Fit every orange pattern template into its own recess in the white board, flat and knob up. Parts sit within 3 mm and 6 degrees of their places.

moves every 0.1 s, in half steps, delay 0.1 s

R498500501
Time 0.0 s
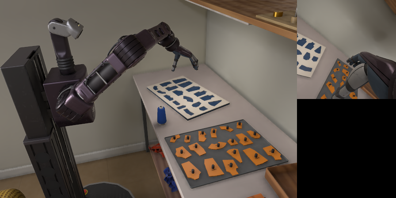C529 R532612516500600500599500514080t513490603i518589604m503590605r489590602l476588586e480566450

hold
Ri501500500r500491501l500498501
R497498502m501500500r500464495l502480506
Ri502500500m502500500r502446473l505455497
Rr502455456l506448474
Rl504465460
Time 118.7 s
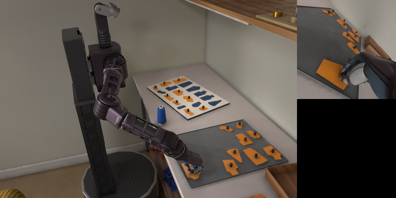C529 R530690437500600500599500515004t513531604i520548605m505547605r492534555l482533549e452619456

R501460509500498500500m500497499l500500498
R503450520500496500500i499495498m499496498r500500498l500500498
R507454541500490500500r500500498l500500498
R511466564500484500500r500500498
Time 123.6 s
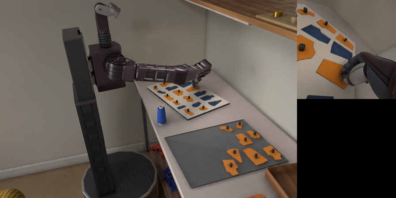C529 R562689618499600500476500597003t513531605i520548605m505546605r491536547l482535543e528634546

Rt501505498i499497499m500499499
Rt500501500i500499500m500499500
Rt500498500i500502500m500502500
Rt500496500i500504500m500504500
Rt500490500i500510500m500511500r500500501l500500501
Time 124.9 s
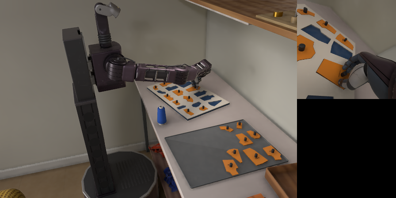C529 R562689618499600500476500597024t513521605i520558605m505558605r491534553l482533549e528634546

R498496501
R498494501
R498488501r500500501
R498478497
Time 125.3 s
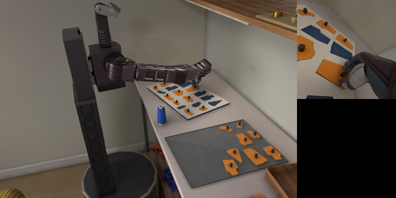C529 R562688618499600500476500597024t513521605i520558605m505558605r492534555l482533550e528633546

R499464491500502500500
R500462474500508500500
R503472451500516500500
R507486425500524500500e506484407
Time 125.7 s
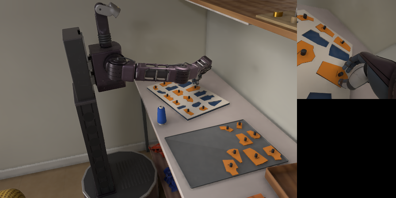C529 R562682615499600500479500598024t513521605i520558605m505558605r492534556l482533550e530630542

R509496405500530500500e498488391
R511500392500534500500e489488384
R510500383500536500500e481488382
R510498380500536500500e475482388
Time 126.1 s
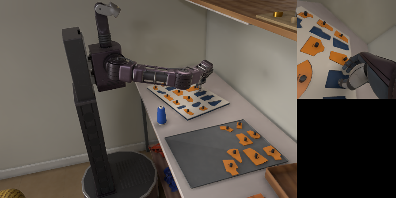C529 R564681596500600500500500600024t513521605i520558605m505558605r492534556l482533550e530628522

R510498380500536500500
R511498382500536500500
R511500382500536500500
R511500382498536501500
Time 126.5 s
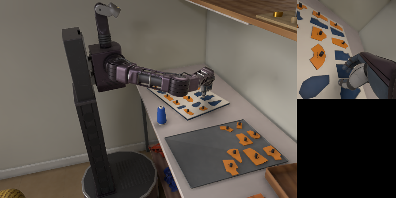C529 R567681572500600501525499597024t513521605i520558605m505558605r492534556l482533550e523625500

R511498382498536501500
R511498382498538501500
R510498380500538500500e448484436
R511500382500536500500
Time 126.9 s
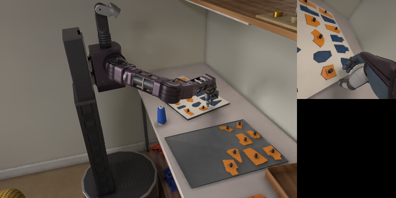C529 R569681548500600501548500588024t513521605i520558605m505558605r492534556l482533550e513624485

R511498382499536498500
R511500382497536499500
R511498382498538501500
R513500381500538500500
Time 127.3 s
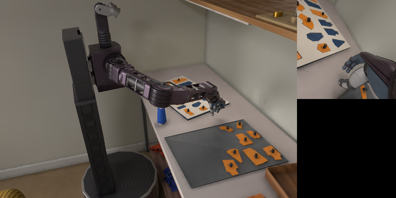C529 R572681525500600500568500573024t513521605i520558605m505558605r492534556l482533550e503621474

R511500382500536500500
R511498382499536498500
R511498382498536501500
R511498382498538501500
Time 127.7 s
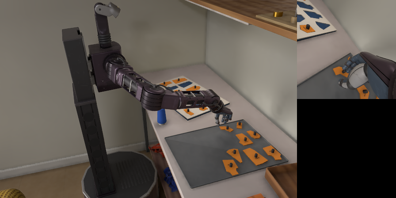C529 R574681501500600501584500554024t513521605i520558605m505558605r492534556l482533550e495620468

R512498384498538501500
R512500387499536498500
R511502392499534498500
R510502407497530499500
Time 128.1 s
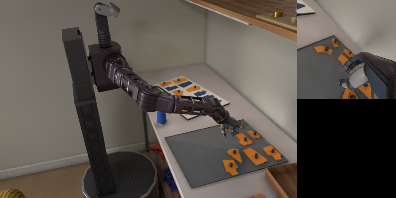C529 R577681478500600501595500531024t513521605i520558605m505558605r492534556l482533550e491620466

R507504425497524499500
R505506447499516498500
R503508467500510500500
R501504483500506500500
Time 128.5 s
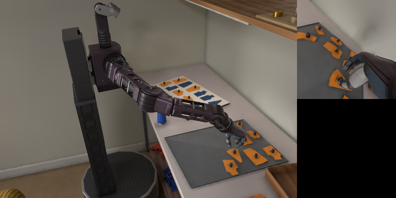C529 R578683463500600500599500516024t513521605i520558605m505558605r492534556l482533550e492621467

hold
hold
hold
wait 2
R499516503
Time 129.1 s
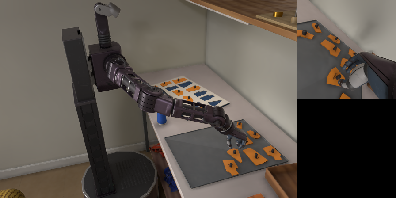C529 R579683462500600500599500514024t513521605i520558605m505558605r492534556l482533550e492621467

R499530503
R499534503498500501500
R499524503t500506500i500495500m501496500
R499514503e510500505
